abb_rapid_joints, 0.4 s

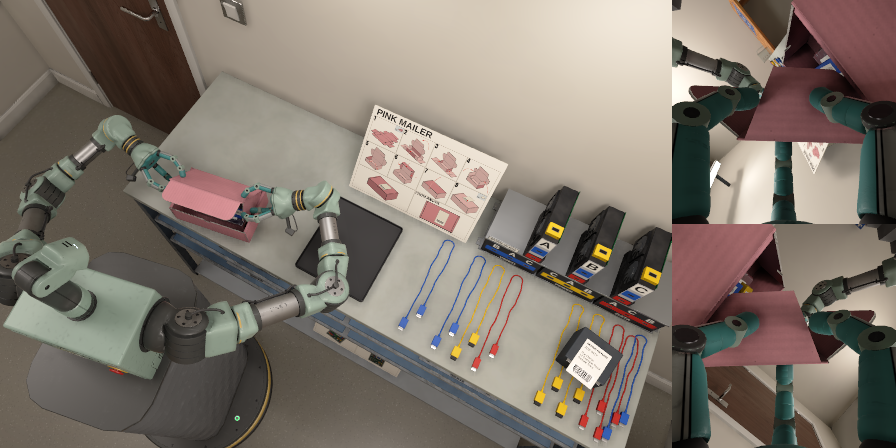R joints 56 47 -58 80 -71 97 56, 473 -155 140, -26 91 -31, -23 25 94, 52, tips 0 -33 146, 28 17 147, -30 18 147. L joints 54 35 -49 77 -84 103 60, 483 90 140, -34 -89 -31, 24 24 -94, 52, tips 0 34 147, 29 -16 147, -30 -18 147. Torso joints 396. Base. Camera -84 -607 1492, 39 13 -91, 30 -95 0
T_ROB_R: MoveAbsJ [55.5,47.4,-58.0,80.2,-70.9,96.7,56.0], vmax, fine, tool0;
T_ROB_R: g_MoveTo 51.8;
T_ROB_R: Set_thumb [0.0,-33.1,146.4];
T_ROB_R: Set_index [28.4,16.7,146.5];
T_ROB_R: Set_middle [-30.5,18.5,146.9];
T_ROB_L: MoveAbsJ [53.5,35.2,-49.0,76.8,-84.4,103.3,60.0], vmax, fine, tool0;
T_ROB_L: g_MoveTo 51.8;
T_ROB_L: Set_thumb [0.0,33.7,147.0];
T_ROB_L: Set_index [28.5,-16.3,146.5];
T_ROB_L: Set_middle [-30.2,-18.2,146.8];
Set_torso [396.1];
Set_base [0.0,0.0,0.0];

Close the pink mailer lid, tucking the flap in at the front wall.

T_ROB_R: MoveAbsJ [57.5,53.7,-60.1,97.9,-85.4,83.4,62.1], vmax, fine, tool0;
T_ROB_R: g_MoveTo 49.5;
T_ROB_R: Set_thumb [0.0,-33.6,146.6];
T_ROB_R: Set_index [28.6,16.7,146.5];
T_ROB_R: Set_middle [-27.4,14.4,146.0];
T_ROB_L: MoveAbsJ [54.5,40.7,-51.0,94.8,-99.2,93.9,64.1], vmax, fine, tool0;
T_ROB_L: g_MoveTo 49.6;
T_ROB_L: Set_thumb [0.0,33.2,147.0];
T_ROB_L: Set_index [28.4,-16.7,146.1];
T_ROB_L: Set_middle [-27.5,-15.3,147.0];
